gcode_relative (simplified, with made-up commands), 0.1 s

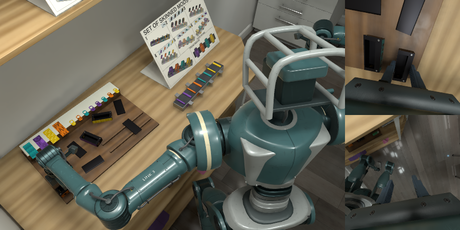R 302 -262 1004, 0 0 -100, 49 -87 1, 50. L 120 695 830, 0 2 -100, -82 -57 -1, 37. Base. Camera -421 374 1876, 59 -9 -80, -20 -98 -3

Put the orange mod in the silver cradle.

T2 G91 G1 X0.7 Y-1.3 Z15.2 A0.0 B0.0 C0.3 S0.1
